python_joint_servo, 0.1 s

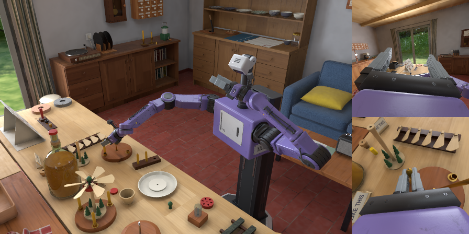R joints 97 38 67 59 31 73 65, 744 -450 854, 53 -57 -62, -73 -68 0, 13. L joints 152 78 86 133 93 14 22, 330 96 1369, 47 -81 34, -78 -57 -27, 94. Torso joints 624. Base. Camera 1132 1113 1852, -44 -77 -47, -86 50 -1
right.servo_j([1.688, 0.672, 1.164, 1.037, 0.540, 1.282, 1.133])
right.gripper.move(0.013)
left.servo_j([2.646, 1.357, 1.507, 2.320, 1.625, 0.246, 0.387])
left.gripper.move(0.094)
torso.move(0.624)
base.move(0.000, 0.000, 0.000)

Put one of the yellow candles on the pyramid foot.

right.servo_j([1.664, 0.663, 1.164, 1.020, 0.534, 1.261, 1.155])
right.gripper.move(0.009)
left.servo_j([2.646, 1.357, 1.507, 2.320, 1.626, 0.245, 0.386])
